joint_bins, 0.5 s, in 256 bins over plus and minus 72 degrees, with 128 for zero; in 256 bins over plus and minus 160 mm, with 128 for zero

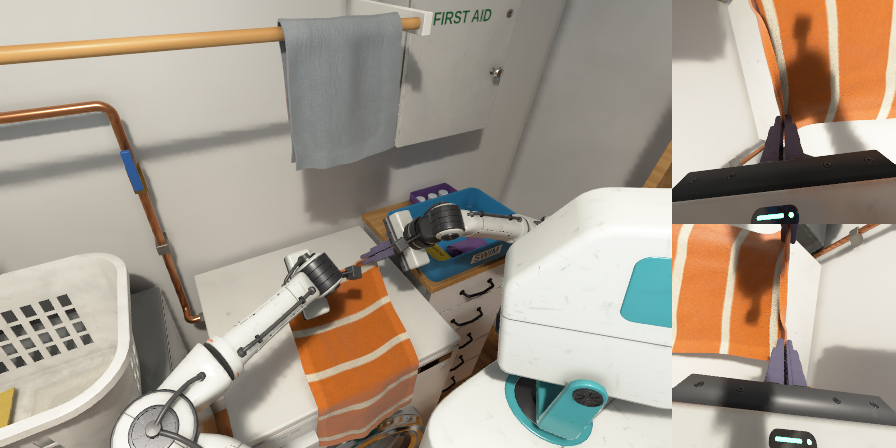R joints 92 36 -71 111 67 -82 -18, 551 -66 187, 61 27 -74, 78 -6 62, 3. L joints 115 42 -97 113 75 -76 -21, 551 140 178, 62 -6 -78, -78 6 -62, 4. Torso joints 290. Base. Camera 15 352 808, 68 -41 -60, -51 -86 1

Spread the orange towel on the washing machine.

115 116 119 88 113 153 107 0 109 110 119 89 114 151 116 0 127 128 128 128
